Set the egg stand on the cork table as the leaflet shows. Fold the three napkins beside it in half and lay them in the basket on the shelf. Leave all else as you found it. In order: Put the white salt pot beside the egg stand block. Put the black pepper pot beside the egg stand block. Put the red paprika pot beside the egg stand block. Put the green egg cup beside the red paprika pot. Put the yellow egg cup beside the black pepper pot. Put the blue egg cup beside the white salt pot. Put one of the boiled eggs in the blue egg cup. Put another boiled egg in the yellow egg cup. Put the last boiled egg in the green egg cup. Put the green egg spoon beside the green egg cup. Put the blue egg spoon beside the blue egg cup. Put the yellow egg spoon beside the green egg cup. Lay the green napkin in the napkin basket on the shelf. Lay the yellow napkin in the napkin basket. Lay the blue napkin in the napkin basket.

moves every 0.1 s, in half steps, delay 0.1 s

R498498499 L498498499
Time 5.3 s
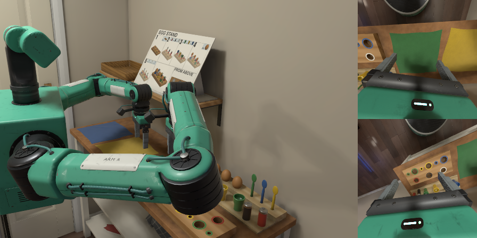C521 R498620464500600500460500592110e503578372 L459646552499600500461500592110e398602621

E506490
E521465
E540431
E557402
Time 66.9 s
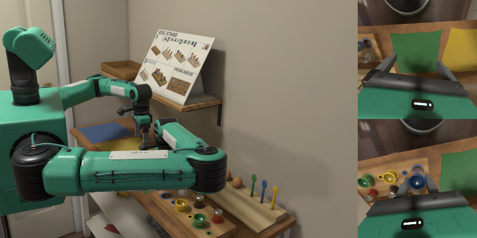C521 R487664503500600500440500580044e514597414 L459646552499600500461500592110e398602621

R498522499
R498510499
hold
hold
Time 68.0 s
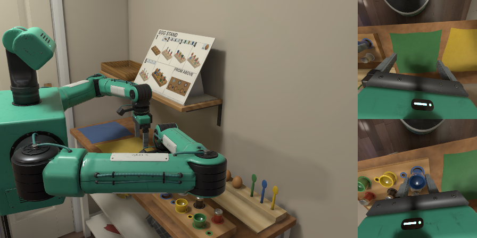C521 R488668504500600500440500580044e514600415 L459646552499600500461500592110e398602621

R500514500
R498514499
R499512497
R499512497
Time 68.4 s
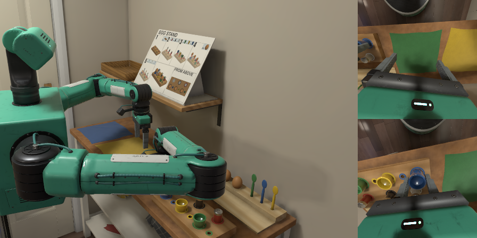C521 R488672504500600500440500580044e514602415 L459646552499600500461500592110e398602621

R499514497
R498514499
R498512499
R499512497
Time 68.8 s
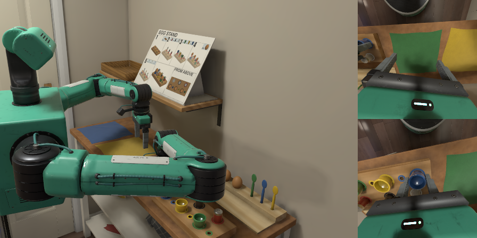C521 R488675504500600500440500580044e514603415 L459646552499600500461500592110e398602621

hold
hold
hold
R498498499500500500516
hold
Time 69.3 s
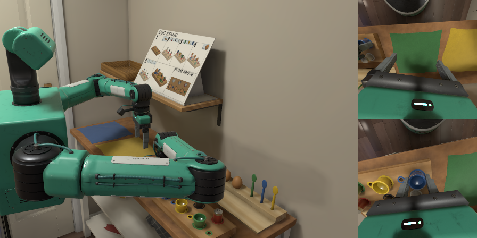C521 R488676504500600500440500580044e514604415 L459646552499600500461500592110e398602621

hold
hold
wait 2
R499488497
R499474497
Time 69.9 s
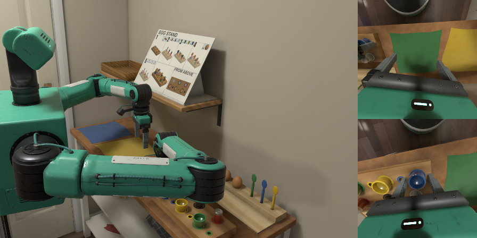C521 R488676504500600500440500580060e514604415 L459646552499600500461500592110e398602621

R499458497
R501448498
R506440502
R514442509
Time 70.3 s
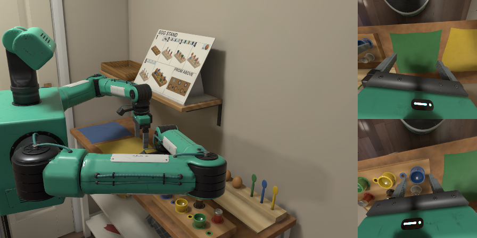C521 R488668504500600500440500580060e514600415 L459646552499600500461500592110e398602621

R533460527e499474516
R552480541500500500497
R566492552
R571500556
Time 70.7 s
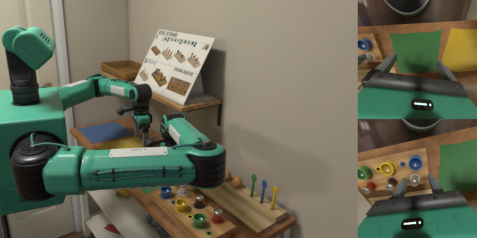C521 R495659509500600500440500580057e514595418 L459646552499600500461500592110e398602621

R571502556
R571502556503500499497
R573502556
R571502556
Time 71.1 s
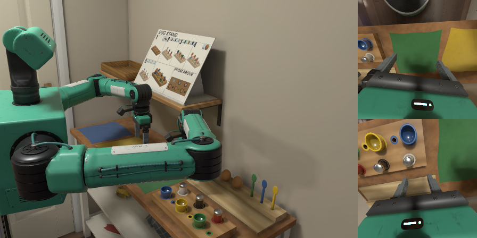C521 R511660522500600500440500580054e512597429 L459646552499600500461500592110e398602621

R561504553
R554506548
R548508547501502498500
R545510545
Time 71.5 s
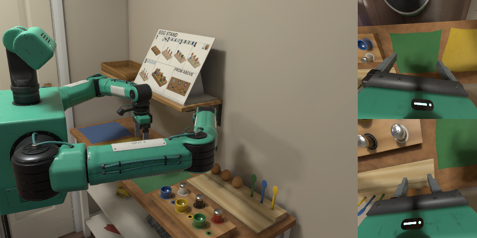C521 R525661535500600500440500580054e509599442 L459646553499600500461500592110e398602621

R541512544
R539512544
R535512542
R530510537
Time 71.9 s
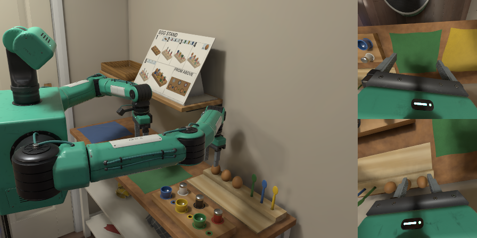C521 R535664545500600500441500581054e503601457 L459646553499600500461500592110e398602621

R523508526
R514504515
R506502506
hold
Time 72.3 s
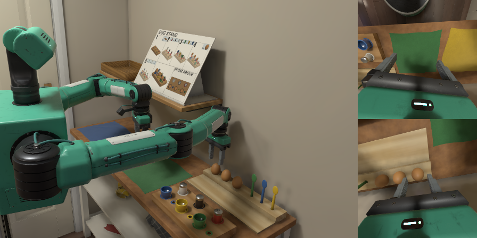C521 R541665552500600500441500581054e495603470 L459646553499600500461500592110e398602621

R499498496500500500500
hold
hold
hold
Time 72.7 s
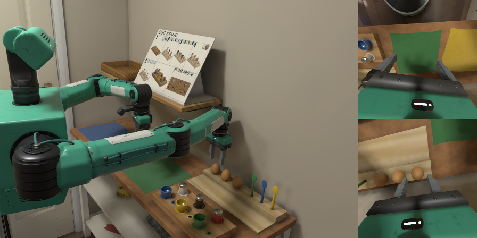C521 R541666552500600500441500581054e494604471 L459646552499600500461500592110e398602621

hold
R495498494
R496498492
hold
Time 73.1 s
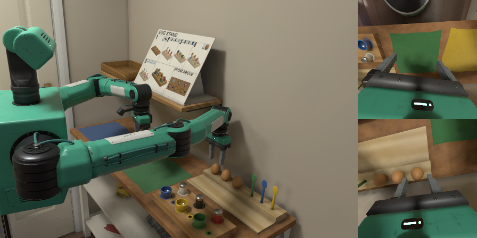C521 R541666552500600500441500581054e494604471 L459646553499600499461500592110e398602621

hold
hold
R497508497
R497518497
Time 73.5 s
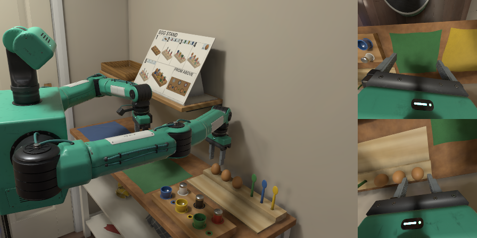C521 R541666552500600500441500581054e495604470 L459646553499600499461500592110e398602621

R499524496
R499526496
R497526497
R497526497
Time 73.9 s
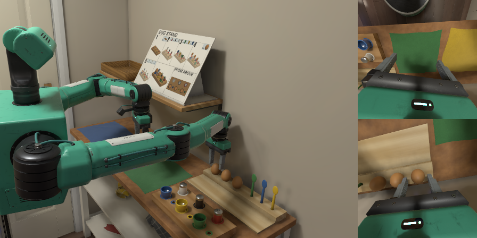C521 R541672552500600500441500581054e494607471 L459646553499600500461500592110e398602621

R497522495
R497518495
R499510496
hold
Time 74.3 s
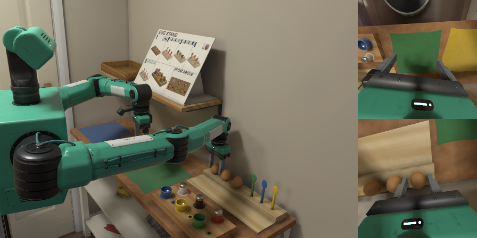C521 R541677552500600500441500581054e493610472 L459646552499600500461500592110e398602621

hold
hold
R495496496500500500497
R494498498
R496498499502500501497
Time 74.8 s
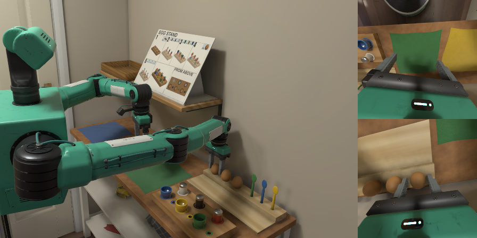C521 R541677552500600500441500581051e492610473 L459646552499600500461500592110e398602621

hold
R497496495500500500497
hold
R495498496501500498497
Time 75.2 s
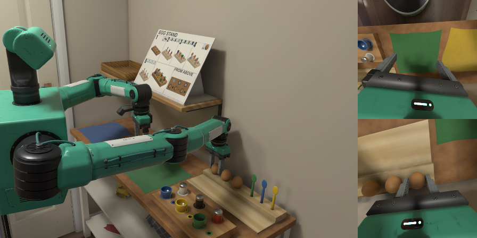C521 R541677553500600500441500581045e492610473 L459646552499600500461500592110e398602621

hold
R497498497500500500497
hold
R495498496500500500497
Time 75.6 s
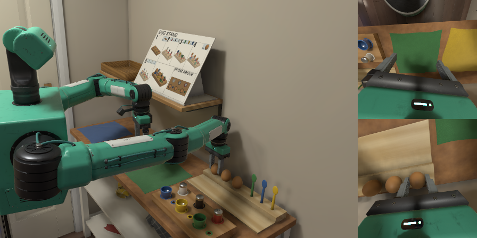C521 R541677553501600500441500581042e492610473 L459646552499600500461500592110e398602621

hold
R497498495502498501497
hold
hold
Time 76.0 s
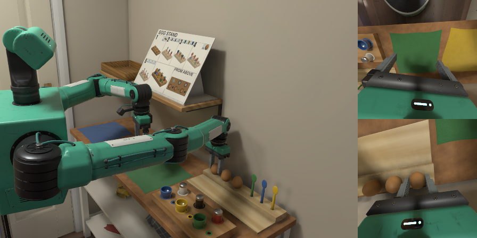C521 R541677552501600500441500580042e492610473 L459646552499600500461500592110e398602621

R497486497
R497472497
R497460495
R494456492
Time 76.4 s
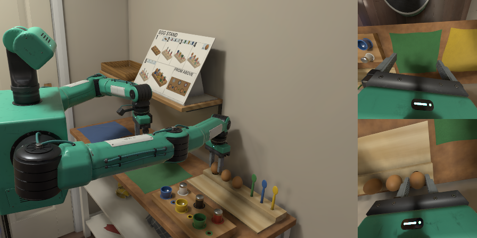C521 R541674553500600500440500580042e493608472 L459646553499600499461500592110e398602621

R486456483
R475462473
R463466459
R451468449
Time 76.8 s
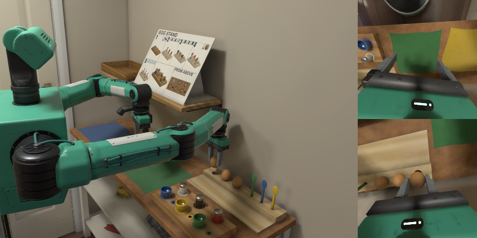C521 R538666550501600500440500580042e499603464 L459646553499600499461500592110e398602621

R444466443
R441466440
R437470439
R437474439
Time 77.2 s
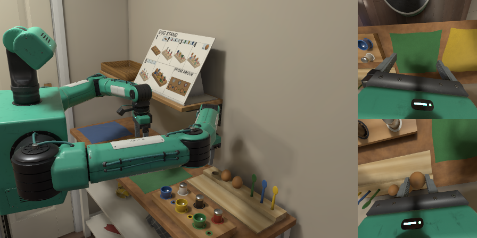C521 R527659538501600501441500580042e508598446 L459646552499600499461500592110e398602621

R434480437
R430486436e513484443
R428490436
R426494435
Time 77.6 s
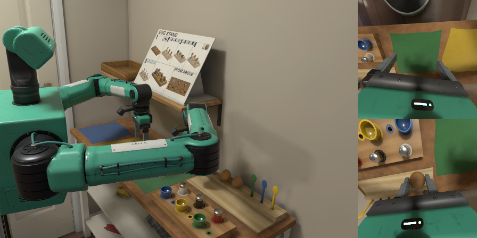C521 R512655525500600501441500580042e512594431 L459646553499600499461500592110e398602621

R425498437497500501500
R431496441
R439498447
R449502457
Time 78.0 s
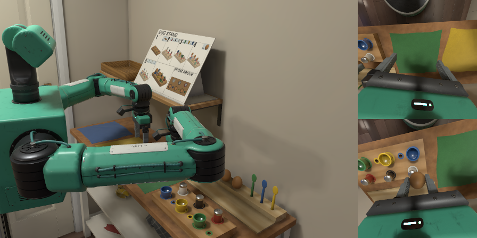C521 R497654511500600500441500580042e513593419 L459646552499600499461500592110e397602621

R460510467
R474520477
R487528488
R494532494
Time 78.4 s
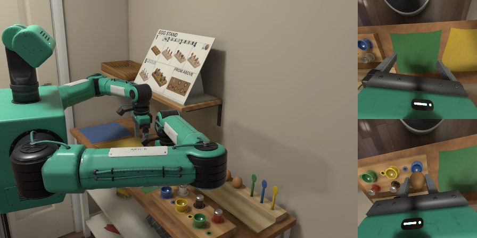C521 R488657504500600500441500580042e514594414 L459646552499600500461500592110e398602621

R497528497
R498522499
R500510500
R499502497
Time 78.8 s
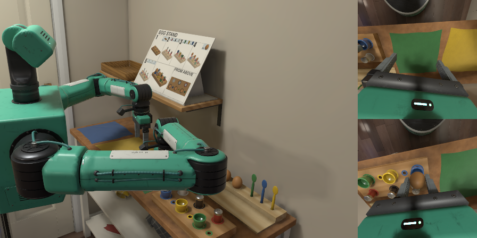C521 R487663504499600500441500580042e514598415 L459646552499600500461500592110e398602621

hold
hold
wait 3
R500498500
hold
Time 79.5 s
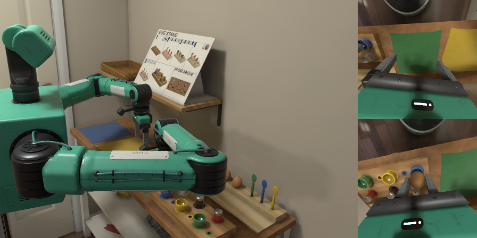C521 R487664504499600500441500580042e514598415 L459646552499600500461500592110e398602621

R500498500
hold
hold
R499506497
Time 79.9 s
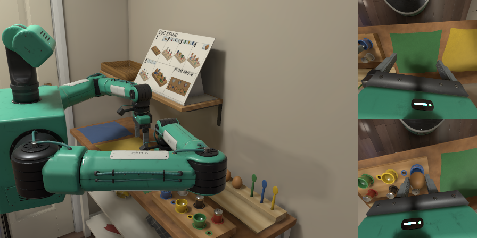C521 R488664504499600500441500580042e514598415 L459646552499600500461500592110e398602621

R499512496
R499512496
R499508497
R498508499
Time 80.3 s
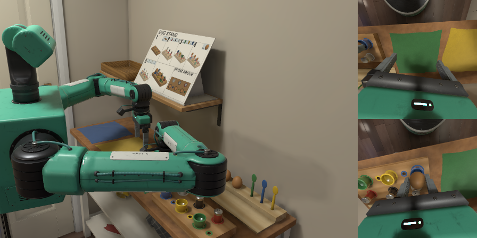C521 R488666504499600500441500580042e514599415 L459646552499600500461500592110e398602621

R498508499
R499508497
R499506497
R499506497e501496503
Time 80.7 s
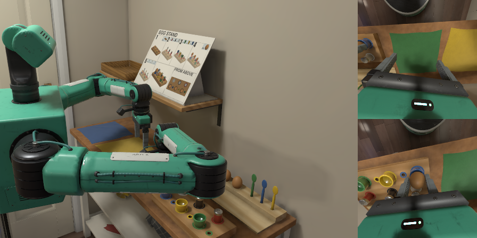C521 R488668504499600500441500580042e514601415 L459646552499600500461500592110e398602621

R499508497e499496502
Re500504500
hold
hold
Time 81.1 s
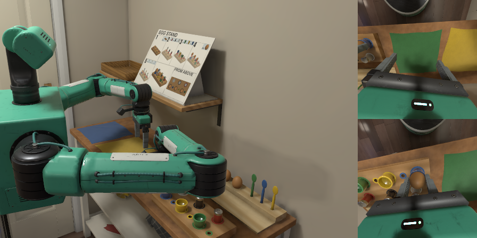C521 R488670504499600500441500580042e514600415 L459646552499600499461500592110e398602621

hold
R500498500501500498512
hold
hold
